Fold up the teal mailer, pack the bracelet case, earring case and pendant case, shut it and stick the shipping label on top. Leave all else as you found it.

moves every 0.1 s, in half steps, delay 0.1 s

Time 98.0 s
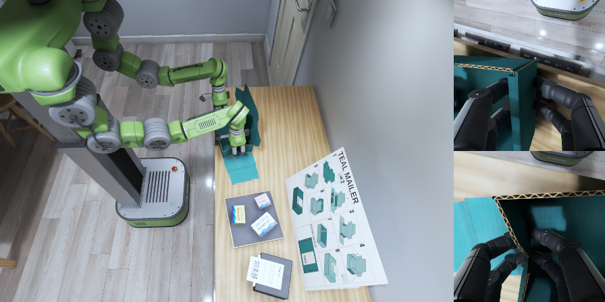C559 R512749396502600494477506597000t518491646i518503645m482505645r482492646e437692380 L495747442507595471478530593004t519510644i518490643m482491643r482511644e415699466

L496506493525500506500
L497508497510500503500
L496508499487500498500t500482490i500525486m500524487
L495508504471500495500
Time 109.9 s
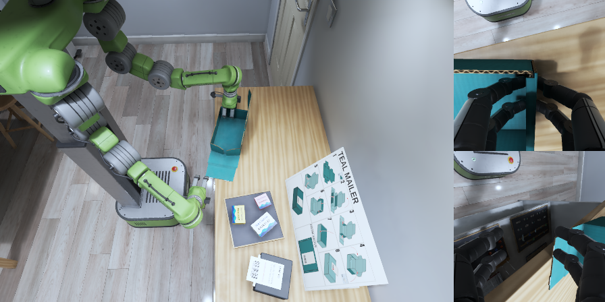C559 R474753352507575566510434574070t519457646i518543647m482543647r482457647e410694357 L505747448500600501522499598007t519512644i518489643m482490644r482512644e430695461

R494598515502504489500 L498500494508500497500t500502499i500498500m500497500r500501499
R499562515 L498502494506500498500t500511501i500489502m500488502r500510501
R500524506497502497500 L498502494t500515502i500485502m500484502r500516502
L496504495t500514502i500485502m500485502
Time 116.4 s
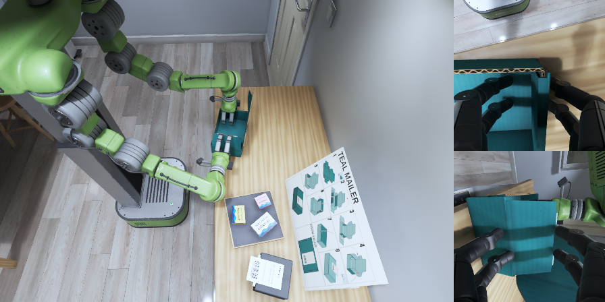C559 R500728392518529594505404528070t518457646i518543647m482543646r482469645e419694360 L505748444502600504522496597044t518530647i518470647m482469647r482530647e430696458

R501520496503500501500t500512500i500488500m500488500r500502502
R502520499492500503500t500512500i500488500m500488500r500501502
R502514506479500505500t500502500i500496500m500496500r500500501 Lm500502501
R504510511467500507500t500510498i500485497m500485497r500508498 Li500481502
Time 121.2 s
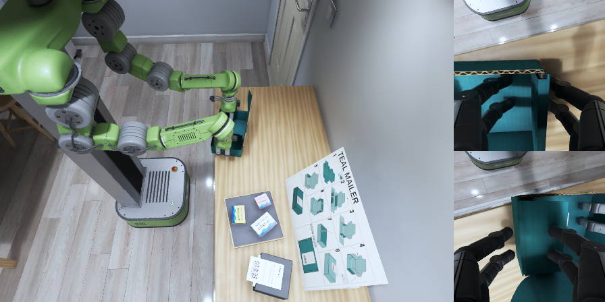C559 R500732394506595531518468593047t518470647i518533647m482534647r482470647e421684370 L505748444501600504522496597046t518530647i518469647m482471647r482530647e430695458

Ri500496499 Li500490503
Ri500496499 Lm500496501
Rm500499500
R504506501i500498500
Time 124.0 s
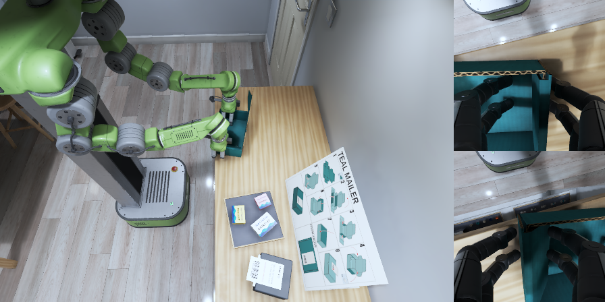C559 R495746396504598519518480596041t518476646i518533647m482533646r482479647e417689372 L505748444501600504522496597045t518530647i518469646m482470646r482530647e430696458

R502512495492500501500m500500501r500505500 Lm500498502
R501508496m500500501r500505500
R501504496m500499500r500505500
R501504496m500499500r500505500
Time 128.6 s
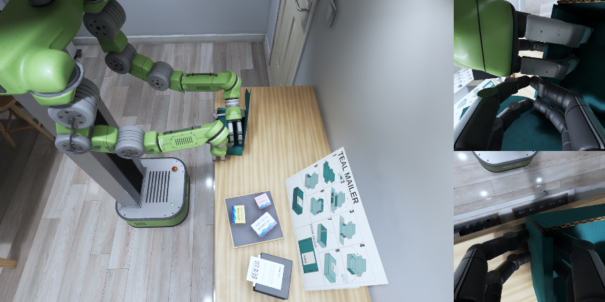C559 R495749394504597524518476595004t518494640i518514642m482516643r482496643e415690371 L512730396510562422497578562000t518506647i518494647m482498645r482514645e429696460

R498498501 L496498499
R496496499 L494498500
R494494500 L494498500i500505498
hold
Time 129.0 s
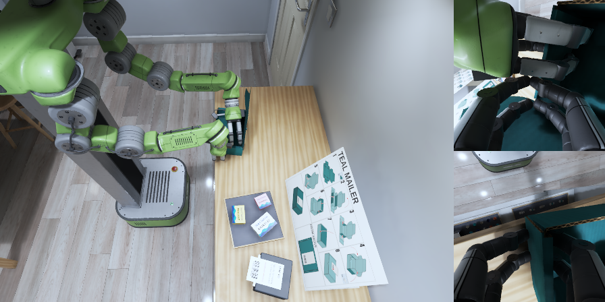C559 R494748394504597524518476595004t518494640i518514642m482516643r482496643e415690371 L511729396511562422498578562000t518507646i518494647m482498645r482514645e429696460

hold
Rt500508496i500485494
L497500499500498500500t500497499
L497504497500492500500
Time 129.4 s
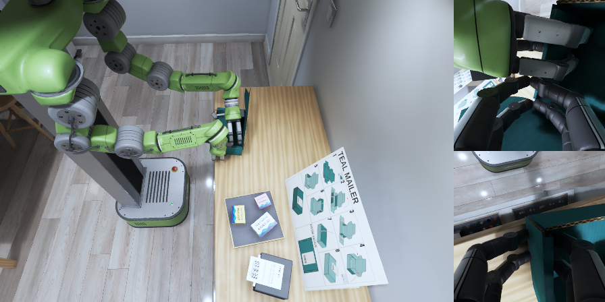C559 R494748394504597524518476595004t518494640i518514643m482516643r482496643e415690371 L511729396511562422498578562000t518507646i518494647m482498645r482514645e429696460

Ri500484493 L496508495500486500500i500504498
L495512498t500497498
L496516501
L498520505t500498499
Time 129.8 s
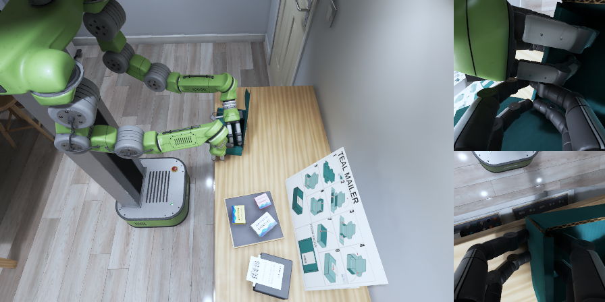C559 R494748394504597524518476595004t518494640i518514643m482517643r482496643e415690371 L511731395516562423493578562000t518506646i518494647m482498645r482514645e426698460

L500524506
L498528507t500502500
L498530507t500494496i500521489m500514492r500486494
L498526507t500489491i500535477m500526482r500473485
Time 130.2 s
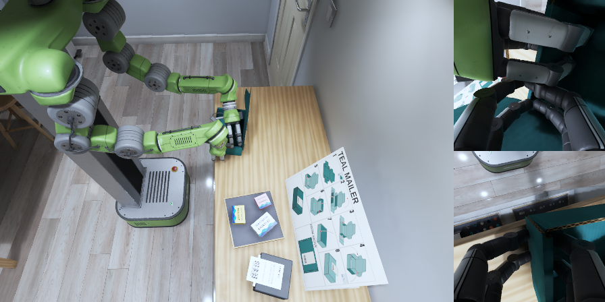C559 R494748394504597524518476595004t518494640i518515643m482517643r482497643e415690371 L511734396516562423493579561000t519499642i518489648m482498645r482514645e426698460

Rm500478490 Lt500489492i500540472m500529478r500469482
Li500539472r500471483
Lt499497497i500531481m500519487r500480489
R500496500t500505497i500486494m500481491r500524483 Lt499517507i500501500m500493503r500504503
R500498500t500502499i500491496m500485493r500521486 L496518506t499516507i500501501m500493504r500503503
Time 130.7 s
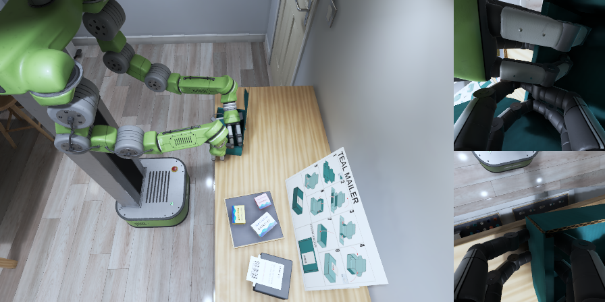C559 R494748394504597524518476595004t518495640i518515643m482517644r482497643e415690371 L511735396516562423493579561000t519495638i518489647m482501643r482511644e426699460

R500500500t501500500i500494498m500488495r500518489 L496522506t500517507m500493503r500503503
R500502500t500499501i500496499m500490496r500516490 L494522502502500499500t500515508i500503500m500497502r500500501
R500504500t500499501i500498500m500492497r500515491 Lt500515509i500501499r500498501
Rt500498501i500499500m500493497r500514492 Li500502498r500496500
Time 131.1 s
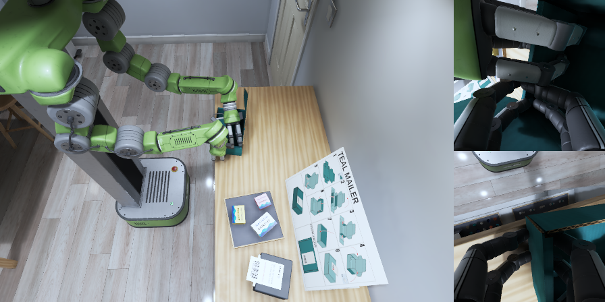C559 R494749394504597524518476595006t519493640i518515643m482518644r482497643e415691371 L511736397516561423493579561000t518496637i518487649m482495646r482514647e426699461

Rm500494498r500513493 Lt500519509i500503498r500496500
Rt500497501i500494497m500493497r500511494 L496518499t500519509r500495499
Ri500495497r500510495 Li500503499m500501500r500495500
Rm500493498 Lt500518510r500495500
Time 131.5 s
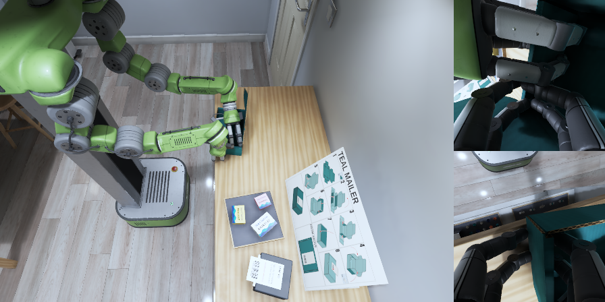C559 R494749394505597524518475595009t518491641i518516644m482518644r482497643e415691371 L511736397516561423493579561000t518496636i518487648m482495646r482510647e426699461

Ri500496498m500494498r500510495 Lm500499500r500497500
Lt500513508i500511495m500507497r500493496
Lt500508507i500519492m500514493r500485492
Ri500496499 Lt500505505i500524488m500519489r500481489
Lt500508507i500519492m500514493r500487493
Lt500513508i500512495m500507497r500493497
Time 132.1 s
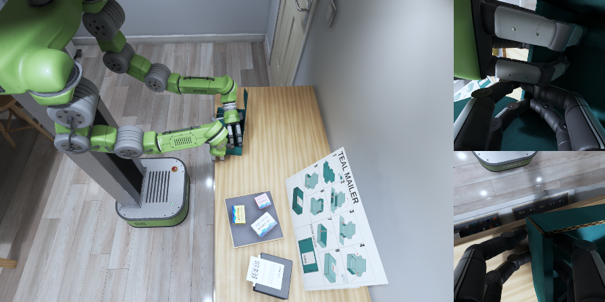C559 R494749394505597524518475595010t518490642i518516643m482518643r482497643e415691371 L511736397516561423493579561000t518495637i518487648m482496646r482507646e426699461

hold
hold
hold
Rr500509495
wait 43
Rt500502499i500493497m500490497r500513493 L490486497
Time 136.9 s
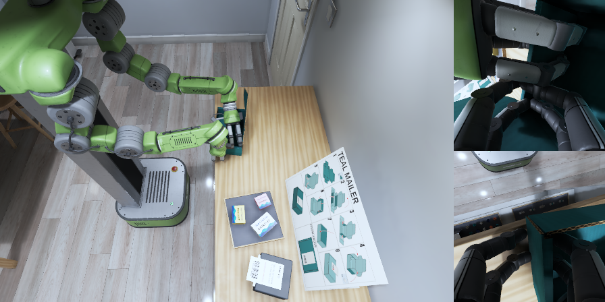C559 R494749394505597524518475595010t518490642i518516643m482518643r482497642e415691371 L511736397516561423493579561000t518495637i518487648m482496646r482508646e426699461

Rt500510495i500481491m500479491r500524485 L488458502502502499500
Rt500511494i500479489m500477489r500525483 L489448531506504498500t500509506i500511496m500508497r500491497
R496500501498498501500i500481491m500476489r500525484 L490452565509504497500t500501501i500509496m500510496r500490496
R498496505488496502500 L486466570518506498500t500497499i500508496m500511495r500489495
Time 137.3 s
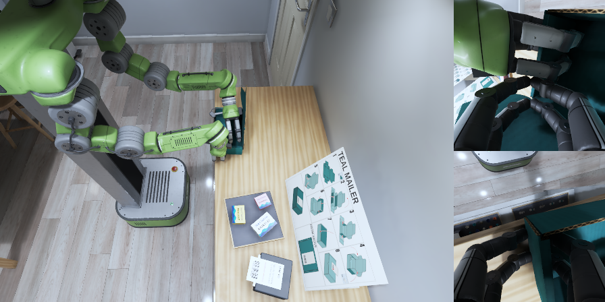C559 R495749394504597524518475595005t518493641i518513642m482518643r482498642e415691371 L510730399515563424494578563000t518508644i518494645m482496646r482508646e425698461

R499492511478494503500 L484478558527508497500t500502502i500499501m500500501r500498500
R502490512472492505500 L485484548533510497500t500499502i500501501r500496500
R503492509474490505500r500525483 L484490546535512498500
R511494502484492501500i500483492 L483488544535512498500t500496500m500501499
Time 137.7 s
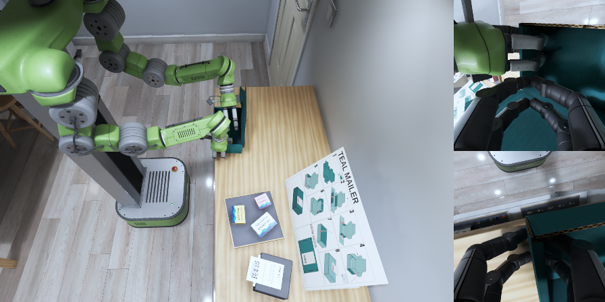C559 R495748395501600509514491599004t518492641i518512642m482517643r482497642e418689373 L507725413513576436500564577000t518508647i518494646m482494648r482508648e424694463

R521498493494494500500m500478490 L483488542535512498500t500494497i500509496m500511495r500488495
R525498487498494501500i500484492 L486490532529510499500t500486492i500521488m500523487r500476487
Rt500510495 L491494518t500493497i500512495m500513494r500487494
Lt500498499i500505498m500506497r500493497
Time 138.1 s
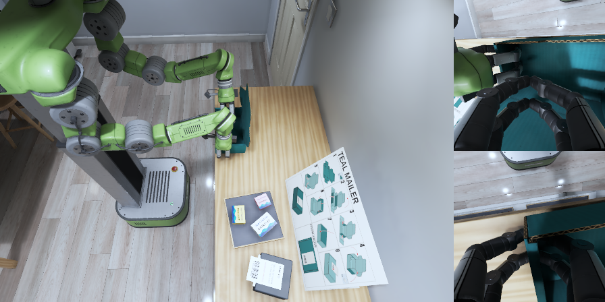C559 R499748394500600504509496599004t518492641i518512641m482517643r482497642e423688375 L504723421510588453506546588000t518506646i518495646m482495647r482506647e425691462

R498500501i500485493 Lr500494497
Rr500526482 Lt500498499i500504498m500505497r500494497
hold
R501500497 L500498506504500501500t500498498i500503498m500505497r500495497
R511502494 L507496521516498503500t500504500i500497500m500498499r500502499
